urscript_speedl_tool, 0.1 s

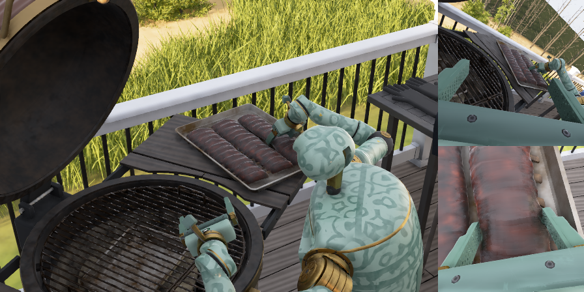R 206 1132 1894, -31 82 47, 83 0 56, 84. L -47 909 1162, -13 8 99, 92 -37 15, 110. Camera 1155, -1 52 85, 100 2 0

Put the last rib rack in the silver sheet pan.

speedl(in_tool([-0.003, 0.000, 0.005, 0.00, 0.00, 0.00]), a=5) # right
rq_move(71) # right
speedl(in_tool([0.000, 0.000, 0.000, 0.00, 0.00, 0.00]), a=5) # left
rq_move(0) # left
